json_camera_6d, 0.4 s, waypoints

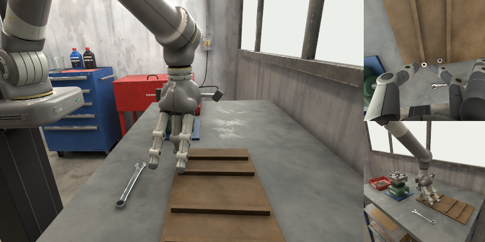R 4 64 557, 5 94 34, -29 34 -89, 25, tips 0 -25 175, 30 123 159, 0 23 178, -30 125 157. Camera 308, -5 -94 -35
{"arm": {"position": [0.004, 0.064, 0.557], "rotation": [0.955, 0.060, -0.291, -0.294, 0.341, -0.893], "gripper": 0.025, "thumb": [0.000, -0.025, 0.175], "index": [0.030, 0.123, 0.159], "middle": [0.000, 0.023, 0.178], "ring": [-0.030, 0.125, 0.157]}}

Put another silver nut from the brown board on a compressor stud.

{"arm": {"position": [0.005, 0.082, 0.564], "rotation": [0.955, 0.060, -0.291, -0.293, 0.341, -0.893], "gripper": 0.025, "thumb": [0.000, -0.025, 0.175], "index": [0.030, 0.126, 0.156], "middle": [0.000, 0.024, 0.178], "ring": [-0.030, 0.124, 0.157]}}
